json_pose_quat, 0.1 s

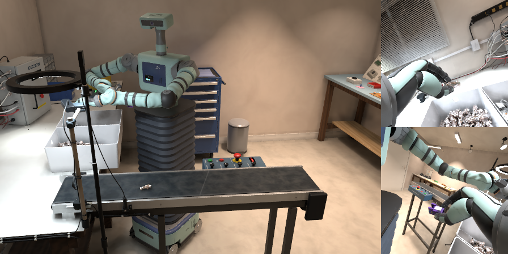R 262 -46 1137, -26 60 -76, 45 77 45, 6, tips 15 26 104, 14 50 105, 5 38 53. L 557 -105 1183, 17 -66 -73, -76 38 -52, 10, tips 13 -27 104, 19 -49 105, 4 -51 105. Base. Camera 1485 1279 1754, -75 -53 -39, -58 81 1
{"right": {"position": [0.262, -0.046, 1.137], "rotation": [0.200, -0.182, -0.920, -0.285], "gripper": 0.006, "thumb": [0.015, 0.026, 0.104], "index": [0.014, 0.050, 0.105], "middle": [0.005, 0.038, 0.053]}, "left": {"position": [0.557, -0.105, 1.183], "rotation": [0.080, 0.428, -0.826, 0.357], "gripper": 0.010, "thumb": [0.013, -0.027, 0.104], "index": [0.019, -0.049, 0.105], "middle": [0.004, -0.051, 0.105]}, "base": [0.000, 0.000, 0.000]}

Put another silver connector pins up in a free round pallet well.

{"right": {"position": [0.261, -0.046, 1.137], "gripper": 0.000, "thumb": [0.015, 0.041, 0.100], "index": [0.016, 0.036, 0.099], "middle": [0.005, 0.038, 0.052]}, "left": {"position": [0.556, -0.104, 1.184], "rotation": [0.080, 0.428, -0.826, 0.358], "gripper": 0.000, "thumb": [0.014, -0.040, 0.100], "index": [0.018, -0.043, 0.103], "middle": [0.004, -0.044, 0.102]}, "base": [-0.033, -0.021, -0.125]}
